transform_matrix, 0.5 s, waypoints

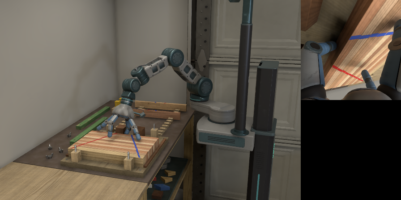R 486 429 72, 9 48 -87, 16 86 48, 98, tips 0 -61 158, 124 0 138, 0 57 158, -124 0 138. Base. Camera -254 1741 679, 38 -88 -27, -92 -39 -1
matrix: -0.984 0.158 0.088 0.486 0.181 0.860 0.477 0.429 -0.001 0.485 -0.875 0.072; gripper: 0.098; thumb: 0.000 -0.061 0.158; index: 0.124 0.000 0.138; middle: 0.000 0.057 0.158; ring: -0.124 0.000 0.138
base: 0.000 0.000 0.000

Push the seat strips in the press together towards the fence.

matrix: -0.984 0.157 0.088 0.484 0.180 0.856 0.485 0.419 0.001 0.493 -0.870 0.108; gripper: 0.090; thumb: 0.000 -0.052 0.157; index: 0.123 0.000 0.138; ring: -0.123 0.000 0.138
